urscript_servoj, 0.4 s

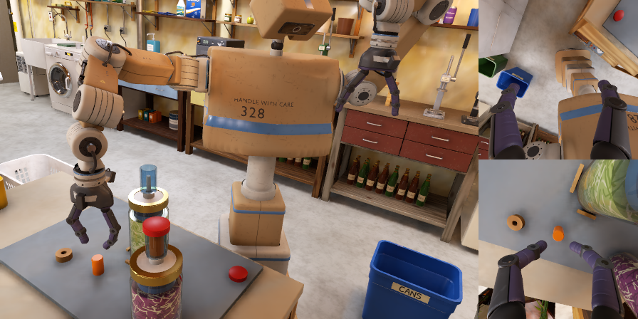R joints 108 41 -127 70 -70 20 45, 456 -432 941, 0 0 -100, 28 96 0, 37, tips 0 -27 146, 0 27 147. L joints 161 23 -115 109 -77 62 -101, 282 200 1240, 0 0 -100, 0 -100 0, 126, tips 0 75 146, 0 -74 147. Torso joints 534. Base. Camera 1100 -199 1429, -92 10 -39, 7 99 9
servoj([1.8787, 0.7087, -2.2192, 1.2193, -1.2159, 0.3572, 0.7902]) # right
rq_move(181) # right
set_thumb([0.000, -0.027, 0.146]) # right
set_index([0.000, 0.027, 0.147]) # right
servoj([2.8144, 0.3965, -2.0063, 1.9059, -1.3375, 1.0818, -1.7608]) # left
rq_move(0) # left
set_thumb([0.000, 0.075, 0.146]) # left
set_index([0.000, -0.074, 0.147]) # left
set_torso([0.534])
set_base([0.000, 0.000, 0.0000])

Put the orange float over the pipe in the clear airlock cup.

servoj([1.8208, 0.7064, -2.2146, 1.2020, -1.1720, 0.3343, 0.7936]) # right
rq_move(180) # right
set_index([0.000, 0.026, 0.147]) # right
set_base([0.000, 0.000, 0.0003])
